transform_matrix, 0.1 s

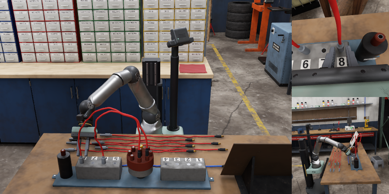R 659 -302 122, 73 -2 -68, -1 -100 1, 24. Base. Camera 1819 38 917, -91 -4 -41, -3 100 -2
matrix: 0.679 -0.013 0.734 0.659 -0.003 -1.000 -0.015 -0.302 0.734 0.008 -0.679 0.122; gripper: 0.024
base: 0.000 0.000 0.000

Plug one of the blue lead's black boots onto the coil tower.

matrix: 0.704 0.033 0.709 0.635 0.046 -0.999 0.000 -0.300 0.709 0.033 -0.705 0.139; gripper: 0.027
